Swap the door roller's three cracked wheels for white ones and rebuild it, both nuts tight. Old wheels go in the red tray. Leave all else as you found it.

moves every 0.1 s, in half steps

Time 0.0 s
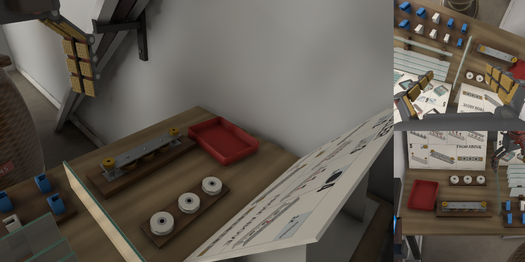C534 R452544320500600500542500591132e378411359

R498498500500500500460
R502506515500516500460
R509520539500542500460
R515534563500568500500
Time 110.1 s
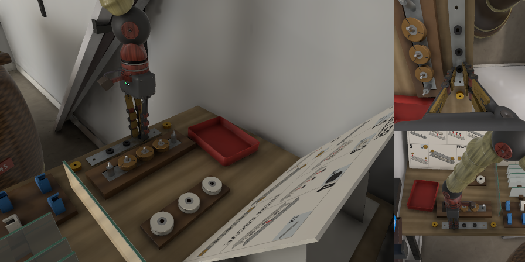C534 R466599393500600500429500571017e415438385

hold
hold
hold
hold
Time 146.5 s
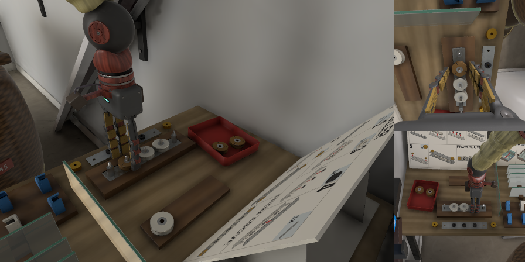C534 R464594359500600500429500571056e411435367

R496502499
hold
R496498499500500500476
R498496500
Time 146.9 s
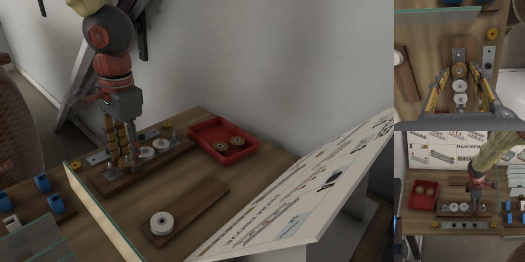C534 R464595359500600500429500571056e412435367

hold
hold
hold
hold
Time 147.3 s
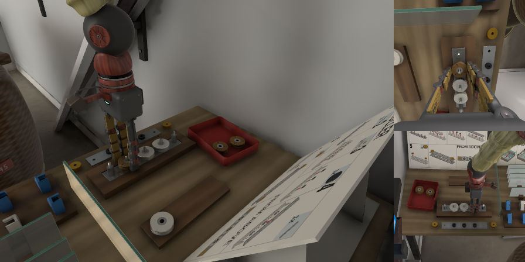C534 R464595359500600500429500571042e412435367

hold
hold
hold
hold
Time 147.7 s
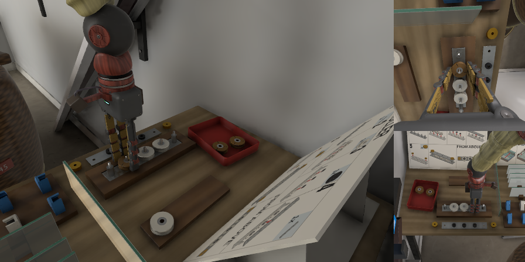C534 R464595359500600500429500571041e411435367

R498480500
R498462500
R498444500
R501440502
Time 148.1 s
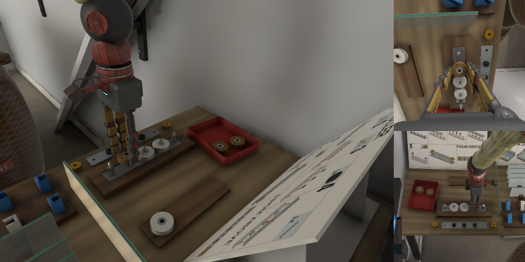C534 R464588360500600500429500571041e407431367

R526452519500502500500
R555472538500504500500
R577490554500506502500
R587498558502508500500
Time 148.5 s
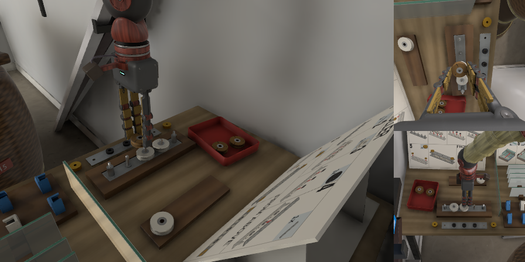C534 R472582365500600500431500572041e410431371

R587498558502508499500
R582496559501506496500
R582494559501506496500
R584496560500506498500
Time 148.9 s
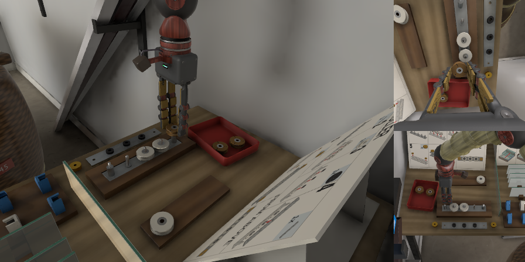C534 R493582380499600499435500576041e420437377

R588496561502506499500
R588498561500508498500
R584500560500508498500
R577506554500506498500
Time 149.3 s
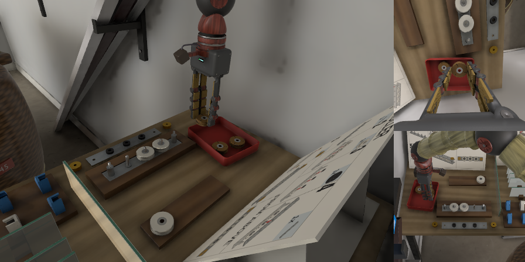C534 R512582393499600499439500579041e431447384

R553520538
R526532519501502496500
R505522505
hold
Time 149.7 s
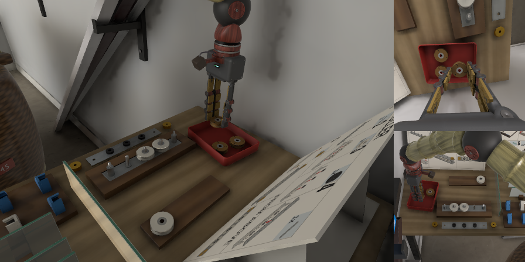C534 R520588398500600500441500581041e436454387

hold
hold
hold
R498498500
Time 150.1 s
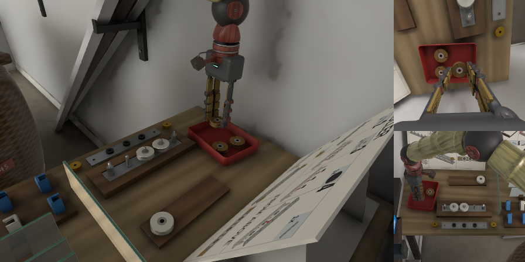C534 R520588398500600500441500581041e436454387

R498498500
hold
hold
hold
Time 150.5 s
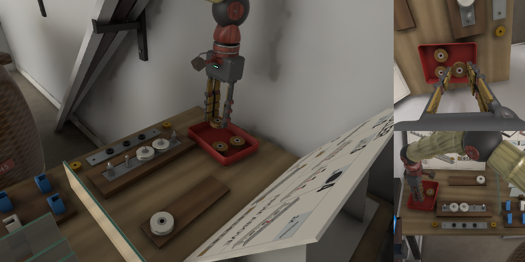C534 R520588398500600500441500581041e436454387

R496516499
R494534499
R494542499
R498530500
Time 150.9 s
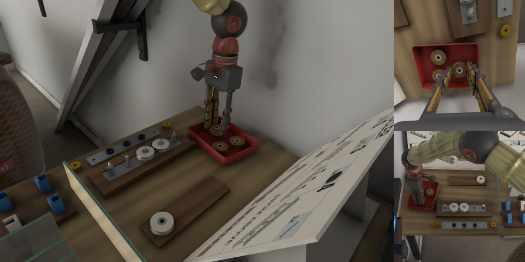C534 R520595398500600500441500581041e438458387

R496522499
R496514499
R496506499
hold
hold
